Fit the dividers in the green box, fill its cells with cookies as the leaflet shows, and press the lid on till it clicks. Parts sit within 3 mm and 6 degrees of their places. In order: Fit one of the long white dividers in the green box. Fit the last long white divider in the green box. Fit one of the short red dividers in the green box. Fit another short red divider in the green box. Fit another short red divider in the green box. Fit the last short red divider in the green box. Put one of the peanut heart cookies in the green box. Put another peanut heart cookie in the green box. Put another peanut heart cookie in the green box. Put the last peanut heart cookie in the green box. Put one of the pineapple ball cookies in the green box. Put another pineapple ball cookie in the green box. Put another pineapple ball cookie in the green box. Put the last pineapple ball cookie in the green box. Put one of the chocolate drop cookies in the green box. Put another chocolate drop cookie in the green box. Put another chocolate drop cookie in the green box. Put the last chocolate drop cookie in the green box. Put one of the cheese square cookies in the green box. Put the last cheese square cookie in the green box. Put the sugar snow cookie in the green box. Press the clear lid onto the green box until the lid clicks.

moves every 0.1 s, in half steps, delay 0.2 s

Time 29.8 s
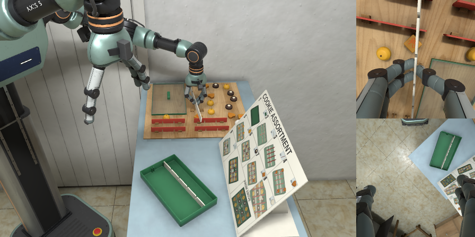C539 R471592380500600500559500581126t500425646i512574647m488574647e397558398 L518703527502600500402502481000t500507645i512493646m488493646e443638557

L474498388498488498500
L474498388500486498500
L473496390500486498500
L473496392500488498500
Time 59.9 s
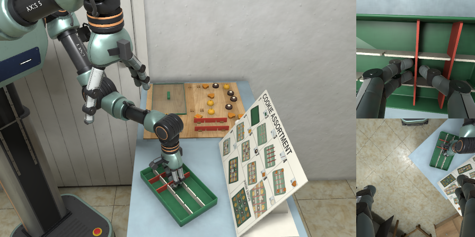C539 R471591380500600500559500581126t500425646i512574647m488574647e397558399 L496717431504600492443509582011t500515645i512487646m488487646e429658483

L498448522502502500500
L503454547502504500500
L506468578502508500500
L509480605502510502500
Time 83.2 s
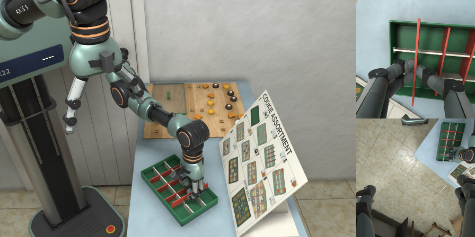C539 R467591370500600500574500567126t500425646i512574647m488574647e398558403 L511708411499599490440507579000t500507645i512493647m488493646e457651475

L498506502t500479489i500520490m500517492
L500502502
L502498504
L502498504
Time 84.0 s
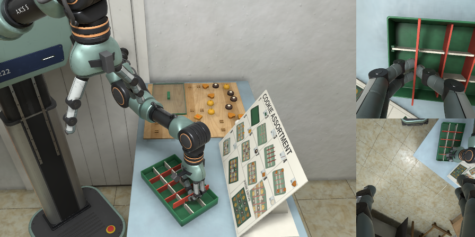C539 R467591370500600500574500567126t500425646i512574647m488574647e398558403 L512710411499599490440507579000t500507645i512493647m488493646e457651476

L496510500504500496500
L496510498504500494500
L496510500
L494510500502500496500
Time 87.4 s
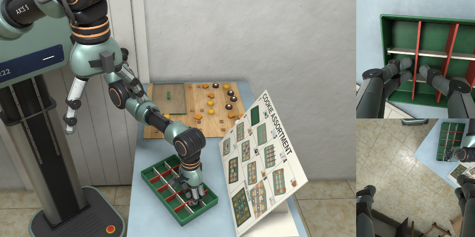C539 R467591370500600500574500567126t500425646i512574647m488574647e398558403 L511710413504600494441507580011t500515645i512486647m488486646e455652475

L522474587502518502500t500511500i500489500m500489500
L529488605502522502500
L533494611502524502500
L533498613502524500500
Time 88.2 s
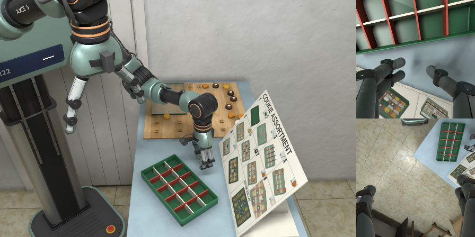C539 R467591370500600500574500567126t500425646i512574647m488574647e398558403 L523706450501600495466505594033t500526645i512476647m488475646e464658507

L539498610502524500500
L541498608502524500500
L543498608502524500500
L543496606502522500500
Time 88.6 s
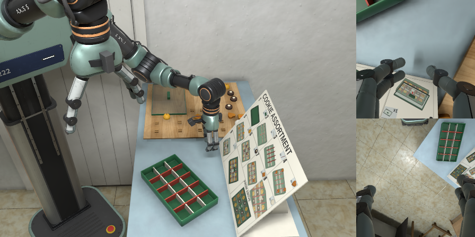C539 R467591370500600500574500567126t500425646i512574647m488574647e398558403 L532706473500600497482503598033t500526645i512475647m488475646e470652526

L545496606502524500500
L547498604502524500500
L551498606502524500500
L550496602502522500500
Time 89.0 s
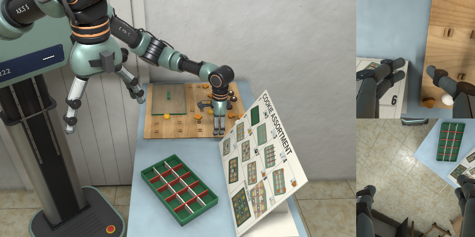C539 R467591370500600500574500567126t500425646i512574647m488574647e398558403 L542706495500600498500502600033t500526645i512475647m488475646e475643540

L550496602502524498500
L548500598502524498500
L546506598502522498500
L537514578502518498500
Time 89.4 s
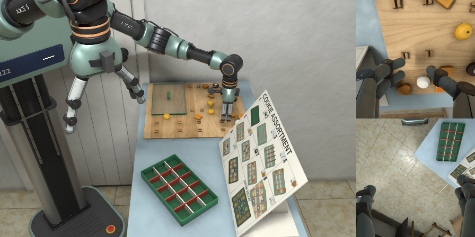C539 R467591370500600500574500567126t500425646i512574647m488574647e398558403 L553706516500600499516501599033t500526645i512475647m488475646e479635545

L524522553502512498500
L511520526502506500500
L500508508502502500500
hold
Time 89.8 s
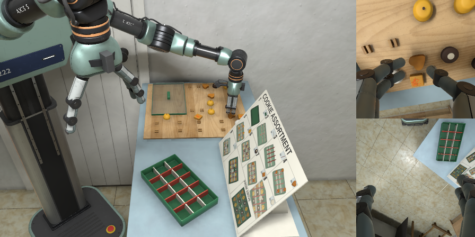C539 R467591370500600500574500567126t500425646i512574647m488574647e398558403 L559710528499600499525501597033t500526645i512475647m488475646e482634541

hold
hold
hold
hold
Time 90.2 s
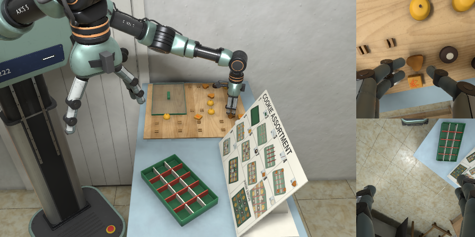C539 R467591370500600500574500567126t500425646i512574647m488574647e398558403 L559710528500600500526500597033t500526645i512475647m488475646e482634541

L494496498
L494496498
hold
hold
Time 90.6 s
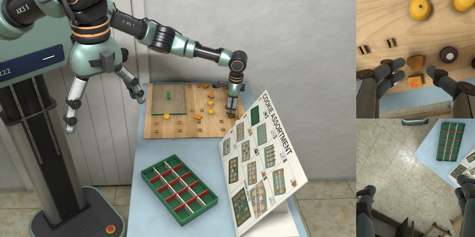C539 R467591370500600500574500567126t500425646i512574647m488574647e398558403 L559711528500600500526500597033t500526645i512475647m488475646e482634541

L496506500500502498500
L496516500500504500500
L494524500
L496522498
L496520498
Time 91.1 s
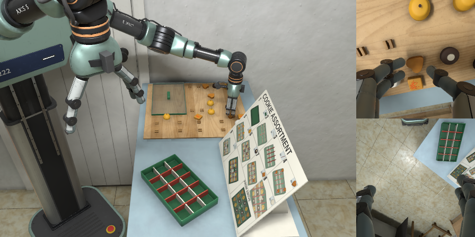C539 R467591370500600500574500567126t500425646i512574647m488574647e398558403 L559713528499600500527500596033t500526645i512475647m488475646e483635539

L496512500
hold
hold
hold
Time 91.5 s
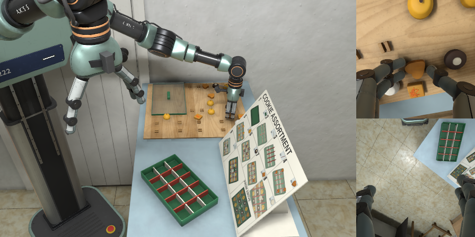C539 R467591370500600500574500567126t500425646i512574647m488574647e398558403 L559717528499600500527500596033t500526645i512475647m488475646e483636536

Lt500495500i500505500m500505500
hold
Lt500495500i500505500
Lt500495500i500505500m500505500
Lt500499500i500501500m500501500
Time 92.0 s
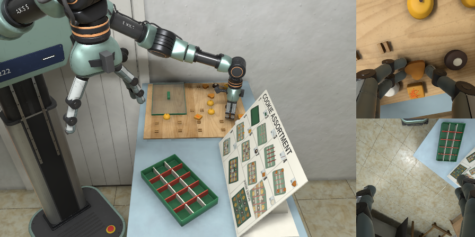C539 R467591370500600500574500567126t500425646i512574647m488574647e398558403 L559717528499600500527500596025t500522646i512480647m488479647e483636536

Lt500497499i500503499m500502499
hold
Lt500495498i500504498m500504499
Li500504499
hold
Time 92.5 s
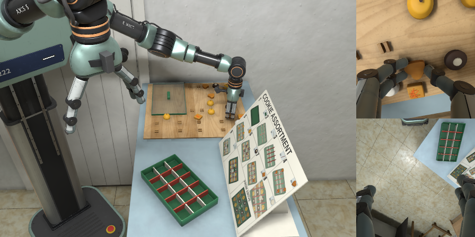C539 R467591370500600500574500567126t500425646i512574647m488574647e398558403 L559717528499600500527500596025t500522646i512480647m488480646e483636536

hold
L496476500
L494454496500498498500
L483444481500492498500
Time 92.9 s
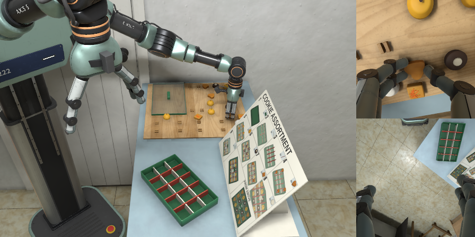C539 R467592370500600500574500567126t500425646i512574647m488574647e398558403 L559716528499600500527500596024t500521645i512480647m488480647e483635537

L468448459500484500500
L453464434500476500500
L442478414500468500500
L438490405498464502500
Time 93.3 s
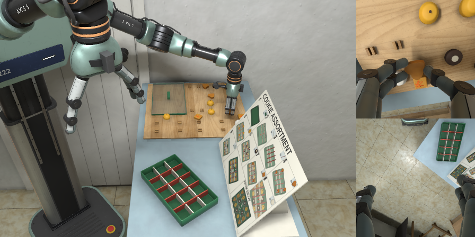C539 R467591370500600500574500567126t500425646i512574647m488574647e398558403 L555707522500600500520500598024t500521645i512480647m488480647e479634546

L440494401498462502500
L443496396498460500500
L450496398500462500500
L451498396500462500500
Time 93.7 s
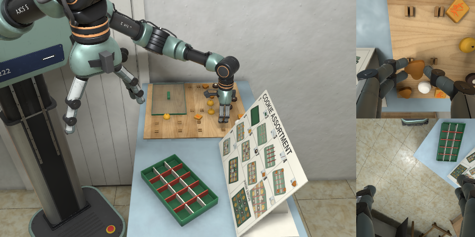C539 R467592370500600500574500567126t500425646i512574647m488574647e398558403 L543706502500600500494500600024t500521645i512480647m488480647e475641544

L453498396500462500500
L455498392500462500500
L457496394500464500500
L457496392498462500500
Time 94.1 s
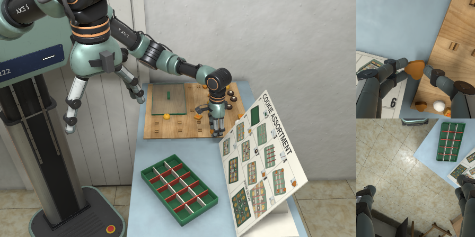C539 R467591370500600500574500567126t500425646i512574647m488574647e398558403 L534706481500600500467500594024t500521645i512480647m488480647e471651529

L459496392498462500500
L461498392500462500500
L459498392500464500500
L459498392500464500500
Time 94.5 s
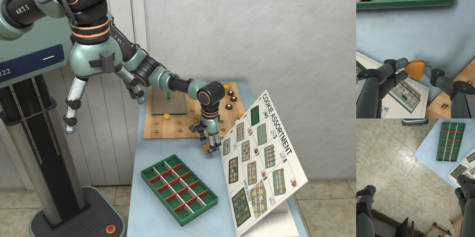C539 R467591370500600500574500567126t500425646i512574647m488574647e398558403 L526705458500600500443500582024t500521645i512480647m488480647e466657509

L459496392500462500500
L459496392500462498500
L459498392500462498500
L459498392500462500500
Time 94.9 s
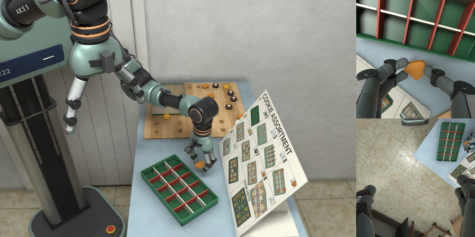C539 R467591370500600500574500567126t500425646i512574647m488574647e398558403 L517706433500600500421500562024t500521645i512480647m488480647e460656489

L461496392500462500500
L461498396500464498500
L462502400498466498500
L469508423498474500500
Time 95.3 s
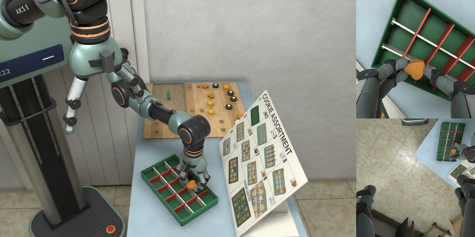C539 R467591370500600500574500567126t500425646i512574647m488574647e398558403 L509706411500600501408500538024t500521645i512480647m488480647e456648470

L480512445498480500500
L489510476
L494502492
hold
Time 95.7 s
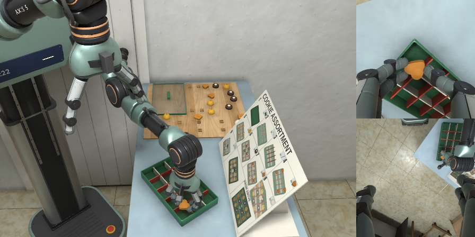C539 R467591370500600500574500567126t500425646i512574647m488574647e398558403 L505708398500600500403500525024t500521645i512480647m488480647e456639461

hold
hold
hold
L498498504
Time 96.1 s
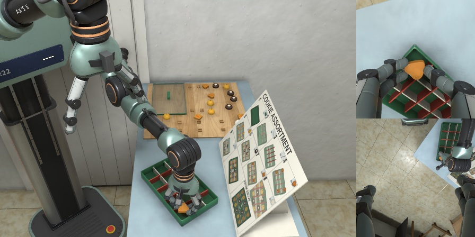C539 R467591370500600500574500567126t500425646i512574647m488574647e398558403 L504708398500600500403500525024t500521645i512480647m488480647e456640461

L500498504
hold
hold
hold
L496504504500498500500
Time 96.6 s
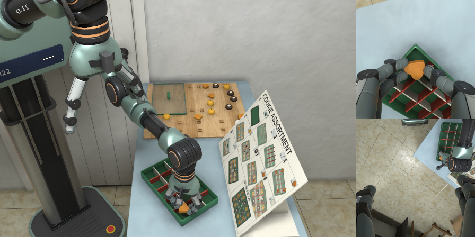C539 R467591370500600500574500567126t500425646i512574647m488574647e398558403 L505708398500600500403500525024t500521645i512480647m488480647e456640462

L496510504500496500500
L496510504
L496504504t500497499i500503499m500502499
Lt500499500i500501500m500501500
Lt500501500i500499500m500499500
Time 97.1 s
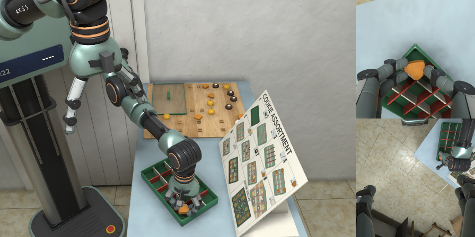C539 R467591370500600500574500567126t500425646i512574647m488574647e398558403 L505710398500600500403500523024t500521645i512480647m488480647e457640462

Lt500502500i500498500m500498500
Lt500503500i500496500m500496500
Lt500504500i500495500m500495500
Lt500506500i500493500m500493500
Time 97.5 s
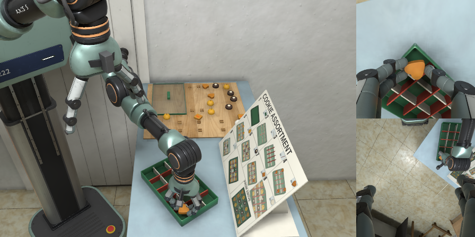C539 R467591370500600500574500567126t500425646i512574647m488574647e398558403 L505711399500600500403500523027t500523646i512479647m488479647e457640462

Lm500495500
hold
hold
hold
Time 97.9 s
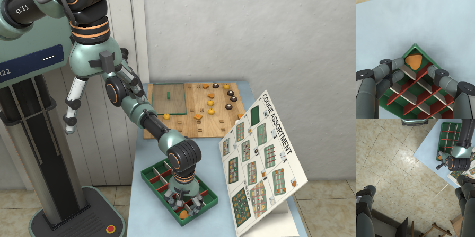C539 R467591370500600500574500567126t500425646i512574647m488574647e398558403 L505711399500600500403500523039t500529646i512472647m488472647e457640462

hold
L501482512500502500500t500498499i500502499m500502499
L505470528500506500500t500496499i500504499m500503499
L512470558500512500500t500499500i500502500m500501500
L520480585500518500500t500498500i500502500m500502500
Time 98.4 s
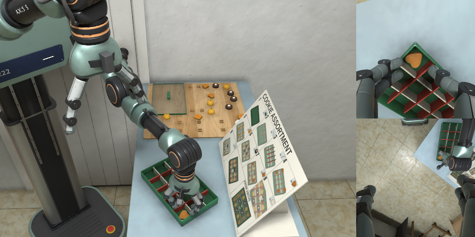C539 R467591370500600500574500567126t500425646i512574647m488574647e398558403 L506707402500600500403500526036t500527645i512474646m488473646e456642464

L526490603502524500500
L529496607502526500500t500498500i500502500
L529498609500526500500t500501500i500500501m500499500
L527498607500524500500t500500501i500500501m500501500
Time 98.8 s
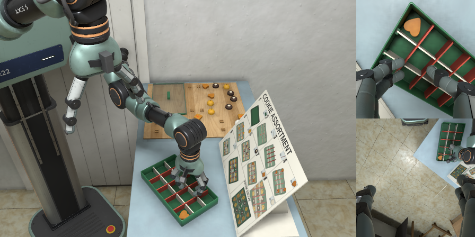C539 R467591370500600500574500567126t500425646i512574647m488574647e398558403 L512705423500600500409500541034t500526645i512475646m488474646e456653478

L527498609500526500500i500499500
L529498609502526500500i500500499
L529498609502526500500
L529498607500526500500
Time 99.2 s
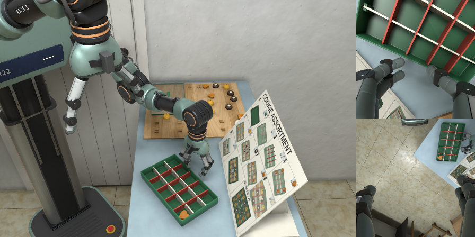C539 R467591370500600500574500567126t500425646i512574647m488574647e398558403 L518705445500600500418500557034t500526646i512475647m488475646e460659497

L529498609500526500500
L529498609500524500500
L527498607500524500500
L527498609500526500500
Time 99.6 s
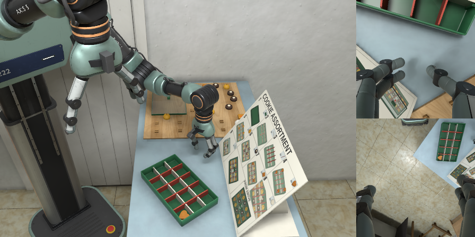C539 R467591370500600500574500567126t500425646i512574647m488574647e398558403 L524706464500600500428501570034t500526646i512475646m488475646e466657519

L529498607500526500500
L529496607500526500500
L529496607500526500500
L527498607500526500500
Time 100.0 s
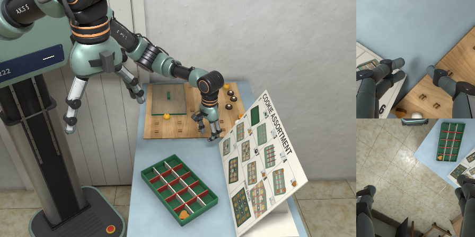C539 R467591370500600500574500567126t500425646i512574647m488574647e398558403 L530706487500600500443501582034t500526646i512475646m488475646e471648540

L527498607500524500500
L527498609500524500500
L529496609500526500500
L527496607502526500500
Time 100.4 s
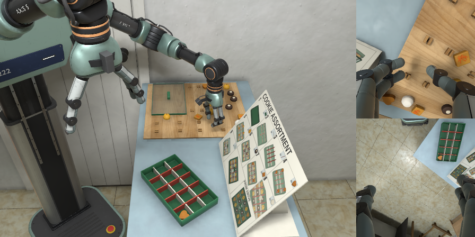C539 R467591370500600500574500567126t500425646i512574647m488574647e398558403 L538706511500600500461500592034t500526646i512475646m488475646e474633556

L527496607502526500500
L527496607500526500500
L527496609500526500500
L527496609500526500500
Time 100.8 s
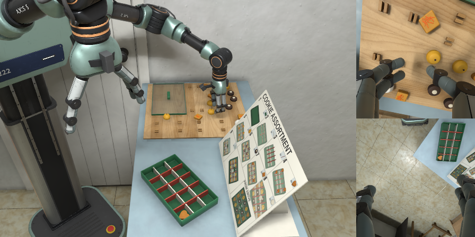C539 R467591370500600500574500567126t500425646i512574647m488574647e398558403 L544706534500600500479500598034t500526646i512475646m488475646e476619564

L525496605500524500500
L524496601500524498500
L520496585500520498500
L510498558502514500500
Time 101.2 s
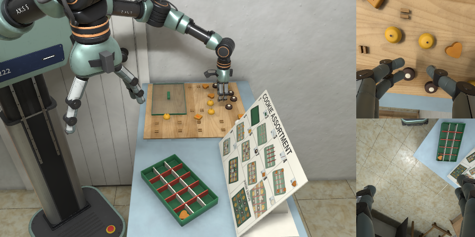C539 R467591370500600500574500567126t500425646i512574647m488574647e398558403 L551705555500600499496501600034t500526646i512475646m488475646e477615565

L503498530502508500500
hold
hold
hold
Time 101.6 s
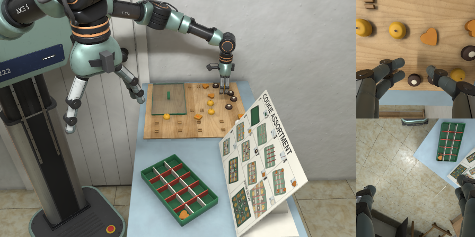C539 R467591370500600500574500567126t500425646i512574647m488574647e398558403 L552706561500600500501500600034t500526646i512475646m488475646e478618563

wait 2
L494496500
L494494498
L494494498
hold
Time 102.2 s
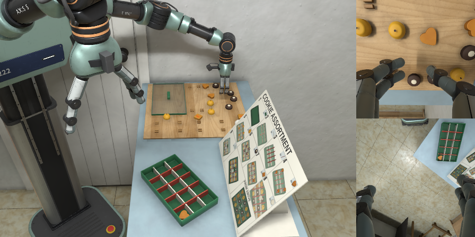C539 R467591370500600500574500567126t500425646i512574647m488574647e398558403 L552706561500600500501500600034t500526646i512475646m488475646e478617564

hold
hold
B500496504
B499486515
B498477526
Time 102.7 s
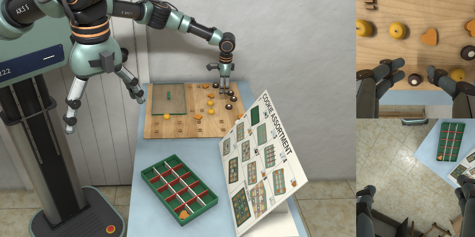C539 R467591370500600500574500567126t500425646i512574647m488574647e398558403 L552706561500600500500500600034t500526646i512475646m488475646e477617564

B498477525
B499487513
hold
hold
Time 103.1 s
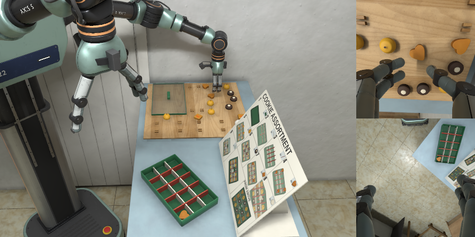C539 R467591371500600500570500571126t500425646i512574647m488574647e397558400 L541705566500600500495500600034t500526646i512475646m488475646e466617566

hold
hold
hold
hold
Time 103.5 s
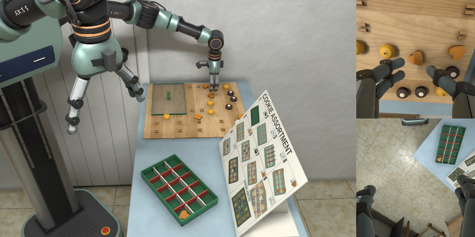C539 R468592372499600500570501572126t500425646i512574647m488574647e397558400 L542706567500600500494500600034t500526646i512475646m488475646e466618565

hold
hold
hold
R498500504
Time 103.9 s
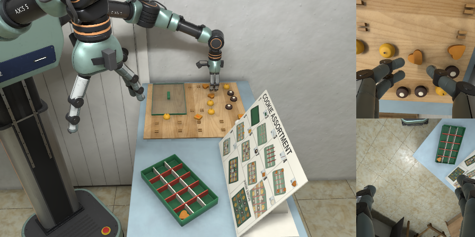C539 R466591371500600500570500571126t500425646i512574647m488574647e397558400 L540705566500600500495500600034t500526646i512475646m488475646e466617565

L496506502
L494512500
L494520500
L494526500
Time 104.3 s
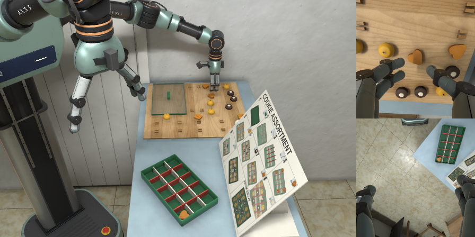C539 R468591371500600500570500571126t500425646i512574647m488574647e397558400 L541707567500600500494500600034t500526646i512475646m488475646e466619565

L496534500
L496536500
L496530498
L496518500
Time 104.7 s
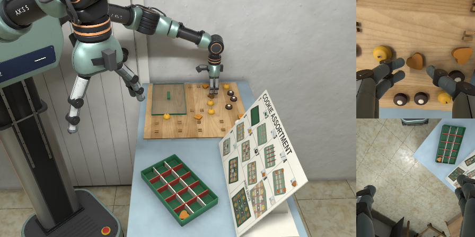C539 R467591371500600500570500571126t500425646i512574647m488574647e397559400 L541713567500600500494500600034t500526646i512475646m488475646e467626560

L496506500
hold
hold
Lt500495499i500503500m500503500
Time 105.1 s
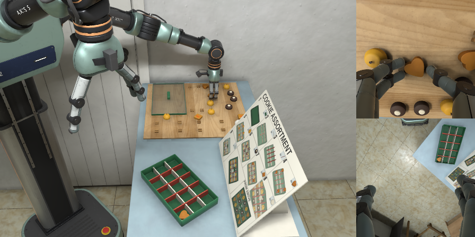C539 R467591371500600500570500571126t500425646i512574647m488574647e397559400 L541717567500600500494500600034t500526646i512475646m488475646e467628557

Lt500494499i500504500m500504500
Lt500494499
Lt500495500i500504500m500504500
Lt500501500i500499500m500504500
